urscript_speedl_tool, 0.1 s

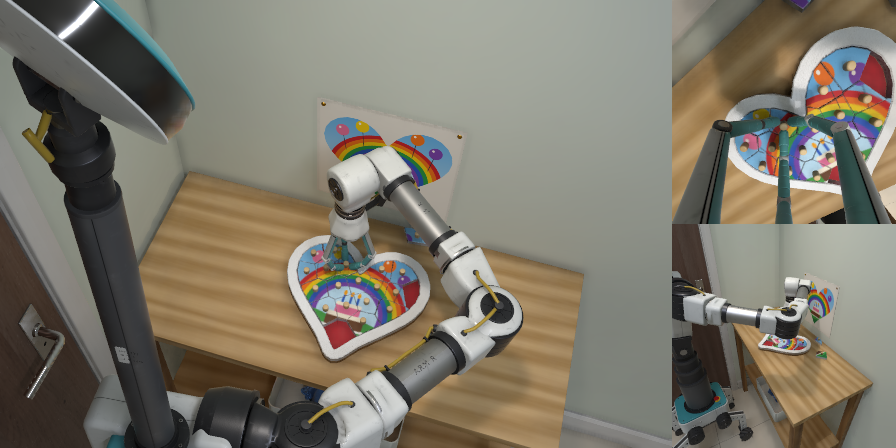R 51 1439 891, 0 100 0, 12 0 -99, 13, tips 0 -14 199, 11 7 199, -11 6 199. Base. Camera 1472, 2 82 57, 100 -2 0

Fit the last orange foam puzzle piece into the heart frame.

speedl(in_tool([0.000, 0.000, 0.000, 0.00, 0.00, 0.00]), a=5)
rq_move(228)
set_thumb([0.000, 0.000, 0.000])
set_index([0.016, 0.013, 0.000])
set_middle([-0.016, 0.002, 0.000])
set_base([0.000, 0.000, 0.00])
